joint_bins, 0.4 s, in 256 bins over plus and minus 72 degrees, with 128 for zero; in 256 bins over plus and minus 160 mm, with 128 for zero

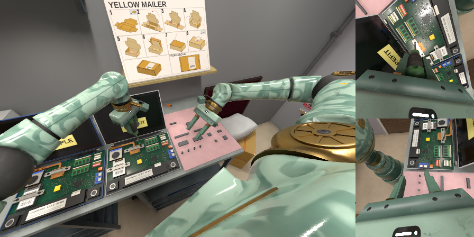R joints 59 88 -77 116 -71 65 80, 333 -295 164, 0 71 -71, 100 -1 0, 49. L joints 85 -9 -82 56 113 -113 -49, 501 -84 181, 0 0 -100, -49 87 0, 33. Torso joints 398. Base. Head -36 46. Camera 112 -47 586, 56 -41 -72, -59 -81 0

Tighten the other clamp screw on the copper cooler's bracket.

128 128 128 128 128 128 128 113 135 128 115 127 136 137 213 54 129 128 128 128 128 128
